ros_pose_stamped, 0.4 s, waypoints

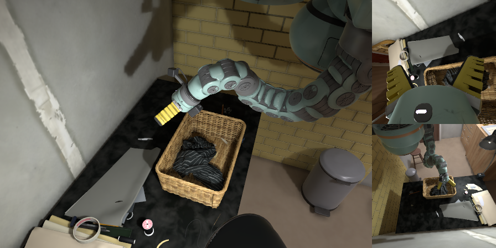R 363 -469 291, 16 -66 -74, -97 5 -25, 87. Camera 892 -209 818, -67 -25 -70, -35 94 0
pose: {position: {x: 0.3626, y: -0.4687, z: 0.2909}, orientation: {x: 0.610, y: -0.705, z: 0.322, w: 0.166}}
gripper: {position: 0.0869}

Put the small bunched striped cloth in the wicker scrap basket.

finished: true
